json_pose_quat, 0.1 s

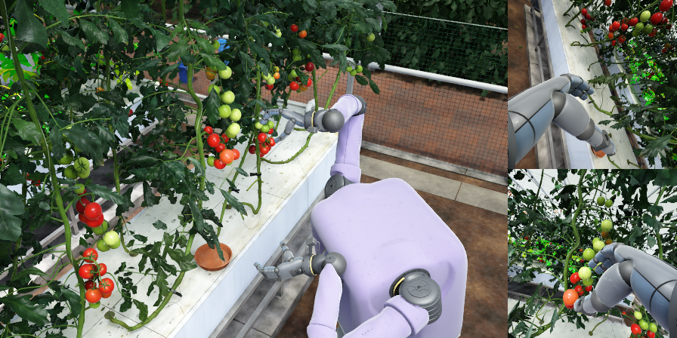R 333 -333 618, 72 -17 -67, 40 -68 61, 60, tips 17 2 106, 26 78 107, 7 78 107. L 417 -45 351, 32 -94 -12, -84 -34 41, 83, tips 17 11 104, 26 -92 107, 7 -92 107. Camera 752 1021 1412, -21 -80 -56, -96 26 -1
{"right": {"position": [0.333, -0.333, 0.618], "rotation": [0.229, 0.855, 0.326, 0.333], "gripper": 0.060, "thumb": [0.017, 0.002, 0.106], "index": [0.026, 0.078, 0.107], "middle": [0.007, 0.078, 0.107]}, "left": {"position": [0.417, -0.045, 0.351], "rotation": [0.489, 0.689, -0.297, 0.445], "gripper": 0.083, "thumb": [0.017, 0.011, 0.104], "index": [0.026, -0.092, 0.107], "middle": [0.007, -0.092, 0.107]}}

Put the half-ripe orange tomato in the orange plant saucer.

{"right": {"position": [0.333, -0.332, 0.598], "rotation": [0.229, 0.855, 0.325, 0.333], "thumb": [0.017, 0.003, 0.105]}, "left": {"position": [0.424, -0.045, 0.323], "rotation": [0.494, 0.692, -0.291, 0.439]}}
